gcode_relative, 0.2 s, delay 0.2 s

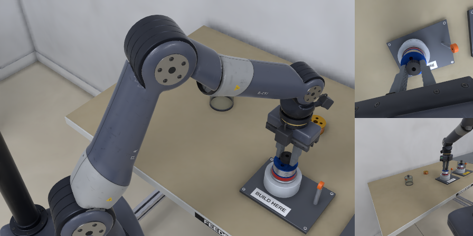R 546 -22 117, 1 0 -100, 32 -95 0, 28. Base. Camera 49 -527 891, 29 66 -69, 90 -43 -4

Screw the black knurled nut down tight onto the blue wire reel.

G91 G1 X-0.1 Y0.3 Z-0.3 A0.2 B-0.1 C-22.5 S0.0
